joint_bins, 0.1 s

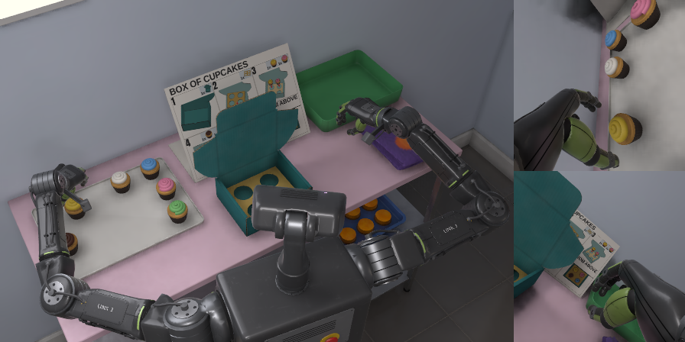R joints 30 84 -11 109 86 -48 6, 503 -385 208, 40 13 -91, 87 27 42, 22, tips 15 28 125, 24 65 125, 6 65 126, -10 40 66, -21 39 59. L joints 71 49 -51 65 76 -63 -46, 656 390 89, 30 25 -92, -69 72 -3, 84, tips 15 3 125, 23 -96 125, 7 -97 126, -10 -41 66, -21 -39 59. Torso joints 361. Base. Camera -599 313 1422, 63 -24 -74, -37 -93 -1

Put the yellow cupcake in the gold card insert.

128 128 128 128 128 128 128 59 128 128 128 128 128 128 128 128 128 128 128 128 128 128 128 123 128 127 128 128 133 127 202 128 128 128 128 128 128 128 128 128 128 128 128 128 128 128 128 128 128 128
